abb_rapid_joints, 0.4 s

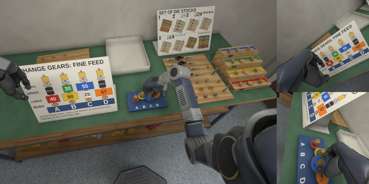R joints 29 21 -23 86 38 -84 -52, 501 -185 61, -1 0 -100, 64 77 0, 6, tips 14 32 124, 16 61 125, 6 44 63, -10 42 57, -22 41 52. L joints 76 95 -66 122 80 -83 48, 422 258 348, 0 0 -100, -100 0 0, 14, tips 15 -27 124, 15 -67 126, 7 -44 74, -10 -40 66, -21 -39 59. Torso joints 682. Base. Head -14 54. Camera 103 -18 683, 56 -14 -81, -25 -97 0
T_ROB_R: MoveAbsJ [28.9,21.5,-23.1,86.5,38.5,-84.1,-52.3], vmax, fine, tool0;
T_ROB_R: g_MoveTo 6.0;
T_ROB_R: Set_thumb [14.1,31.5,124.3];
T_ROB_R: Set_index [15.8,61.0,125.3];
T_ROB_R: Set_middle [6.2,44.1,62.8];
T_ROB_R: Set_ring [-10.2,41.5,56.7];
T_ROB_R: Set_little [-21.5,40.9,51.5];
T_ROB_L: MoveAbsJ [75.8,95.4,-65.8,122.0,80.1,-82.6,47.6], vmax, fine, tool0;
T_ROB_L: g_MoveTo 13.8;
T_ROB_L: Set_thumb [15.2,-26.7,124.4];
T_ROB_L: Set_index [15.2,-67.4,125.5];
T_ROB_L: Set_middle [6.5,-43.7,73.8];
T_ROB_L: Set_ring [-9.8,-40.0,66.0];
T_ROB_L: Set_little [-21.0,-38.5,59.5];
Set_torso [682.4];
Set_base [0.0,0.0,0.0];
Set_head [-14.3,54.4];

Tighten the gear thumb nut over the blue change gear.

T_ROB_R: MoveAbsJ [19.3,10.2,-23.4,99.3,2.5,-72.1,3.0], vmax, fine, tool0;
T_ROB_R: g_MoveTo 0.0;
T_ROB_R: Set_thumb [17.1,42.5,121.3];
T_ROB_R: Set_index [17.3,50.1,121.8];
T_ROB_R: Set_middle [6.1,45.1,63.1];
T_ROB_R: Set_ring [-10.1,42.5,55.7];
T_ROB_R: Set_little [-21.5,41.8,50.5];
T_ROB_L: MoveAbsJ [75.7,95.4,-65.9,121.9,80.0,-82.6,47.6], vmax, fine, tool0;
T_ROB_L: g_MoveTo 13.5;
T_ROB_L: Set_thumb [15.1,-26.8,124.4];
T_ROB_L: Set_index [15.1,-66.8,125.5];
T_ROB_L: Set_middle [6.4,-43.0,73.8];
T_ROB_L: Set_ring [-9.9,-40.4,65.8];
T_ROB_L: Set_little [-21.4,-39.0,58.7];
Set_base [-0.1,0.1,0.0];
